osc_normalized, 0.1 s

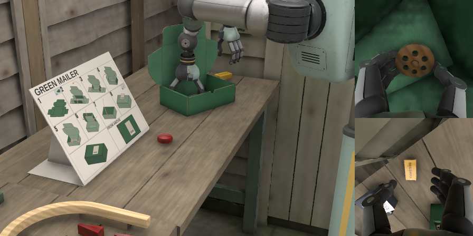R 709 -298 110, 11 -10 -99, -99 8 -12, 76, tips 0 -47 145, 23 46 146, 0 46 147, -23 45 146. L 620 48 21, 0 0 -100, 68 74 0, 77, tips 0 50 145, 23 -42 147, 0 -46 147, -23 -37 147. Base. Camera -632 1334 702, 66 -65 -39, -70 -71 1

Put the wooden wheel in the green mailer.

[0.000, 0.000, 0.000, 0.000, 0.000, 0.000, -0.20, 0.000, 0.000, 0.000, 0.000, 0.000, 0.000, 0.000, 0.000, 0.000, 0.000, 0.000, 0.000, 0.000, 0.000, 0.000, 0.000, 0.000, 0.000, 0.01, 0.000, 0.000, 0.000, 0.000, 0.000, 0.000, 0.000, 0.000, 0.000, 0.000, 0.000, 0.000, 0.000, 0.000, 0.000]
